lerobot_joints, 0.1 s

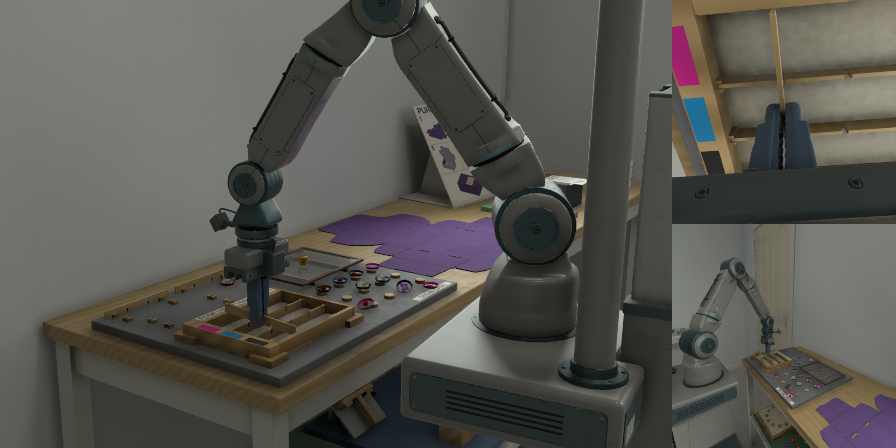R joints -22 29 -9 120 9 32 13, 474 111 860, 0 0 -100, -10 -99 0, 2. Torso joints 497. Base. Camera -314 1274 1374, 47 -85 -25, -87 -48 0
{"j1.pos": -22.4, "j2.pos": 29.1, "j3.pos": -9.1, "j4.pos": 120.0, "j5.pos": 8.8, "j6.pos": 31.7, "j7.pos": 13.0, "grip.pos": 2, "t1.pos": 497.2, "forward.pos": 0.0, "left.pos": 0.0, "turn_left.pos": 0.0}

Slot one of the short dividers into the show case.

{"j1.pos": -22.1, "j2.pos": 30.5, "j3.pos": -8.6, "j4.pos": 120.2, "j5.pos": 9.2, "j6.pos": 30.1, "j7.pos": 12.7, "grip.pos": 4, "t1.pos": 497.2, "forward.pos": 0.0, "left.pos": 0.0, "turn_left.pos": 0.0}
